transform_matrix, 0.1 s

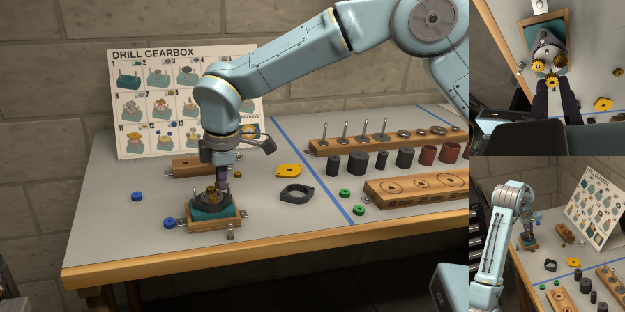R 631 -100 97, 0 0 -100, 40 -92 0, 16. Base. Camera 505 486 506, 15 -85 -50, -98 -18 1
matrix: 0.918 0.397 0.000 0.631 0.397 -0.918 0.002 -0.100 0.000 -0.002 -1.000 0.097; gripper: 0.016
base: 0.000 0.000 0.000

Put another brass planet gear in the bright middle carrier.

matrix: 0.918 0.396 0.002 0.631 0.396 -0.918 -0.004 -0.100 0.001 0.004 -1.000 0.093; gripper: 0.000
